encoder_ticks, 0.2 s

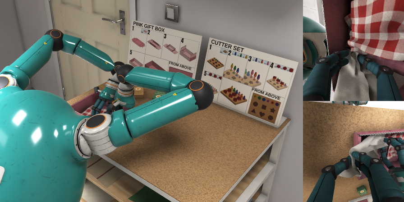R joints 129 76 -78 139 101 -73 6, 371 -105 98, 12 19 -97, 6 98 20, 0, tips 0 -8 146, 12 4 147, -12 3 148. L joints 135 42 -109 92 -36 82 56, 381 40 32, -61 3 -79, 79 -4 -61, 23, tips 0 20 145, 12 -19 147, -12 -19 147. Torso joints 345. Base. Camera -532 -822 897, 71 46 -53, 54 -84 0
3514,2917,1157,3635,3201,1214,2122,0,0,-8,146,12,4,147,-12,3,148,3582,2527,808,3094,1639,2985,2690,23,0,20,145,12,-19,147,-12,-19,147,345,0,0,2048

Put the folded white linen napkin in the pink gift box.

3514,2917,1157,3635,3201,1215,2122,0,0,12,136,12,-12,139,-12,-13,139,3583,2529,808,3101,1639,2981,2694,23,0,21,145,12,-19,147,-12,-19,147,345,0,0,2048
